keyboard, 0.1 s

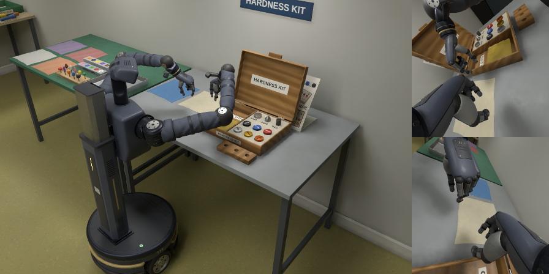R 35 999 1946, -10 99 -6, -36 2 93, 20, tips 15 23 124, 16 71 126, 7 43 74, -10 40 66, -22 39 59. L -114 998 1983, 5 99 11, -98 3 19, 20, tips 15 -22 124, 15 -71 125, 7 -44 74, -10 -40 66, -22 -39 59. Base. Camera 1123, -1 55 84, 100 1 0

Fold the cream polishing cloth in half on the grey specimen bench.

R> a2 f3 w6 i1 e3 x1 L> a4 f3 w13 k1 q3
